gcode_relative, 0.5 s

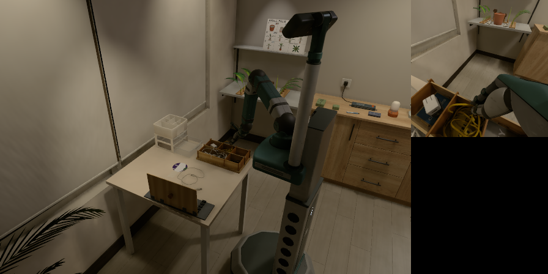R 509 -265 99, 48 32 -82, 13 -95 -29, 0, tips 14 40 125, 24 49 125, 7 50 126. Base. Camera -329 1239 1151, 50 -70 -51, -82 -58 0

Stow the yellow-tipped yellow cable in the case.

G91 G1 X18.3 Y1.9 Z4.8 A22.4 B16.5 C-39.0 S0.0
